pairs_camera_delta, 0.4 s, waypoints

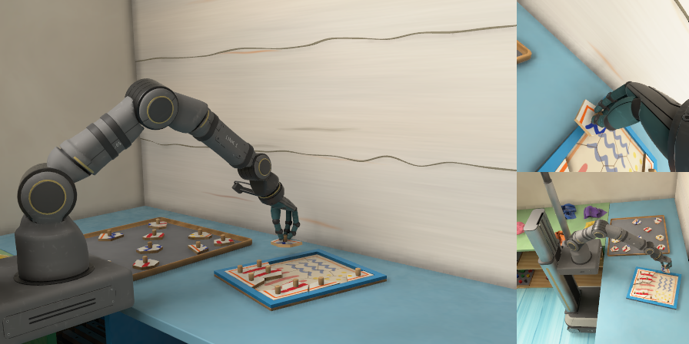R 64 158 1508, 0 98 18, 77 -12 63, 5, tips 13 31 105, 18 48 105, 3 48 105. Base. Camera 1228, -3 -99 -16

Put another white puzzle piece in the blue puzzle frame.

position x=+75 y=+6 z=-7 rotation rx=+1.3 ry=+18.4 rz=+1.5 grip=-5 thumb thumb_x=-1 thumb_y=+5 thumb_z=-1 index index_x=+0 index_y=-1 index_z=-1 middle middle_x=+1 middle_y=-5 middle_z=-2 | base forward=+0 left=+0 turn_left=+0.0
